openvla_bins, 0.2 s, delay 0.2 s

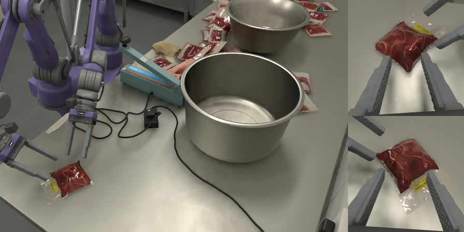R -384 157 920, 76 52 39, -9 68 -73, 65. L -315 119 959, -16 98 -11, -98 -14 15, 46. Camera 803, 1 -73 -69

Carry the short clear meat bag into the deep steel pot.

129 137 136 128 128 128 208 127 137 135 128 128 128 147
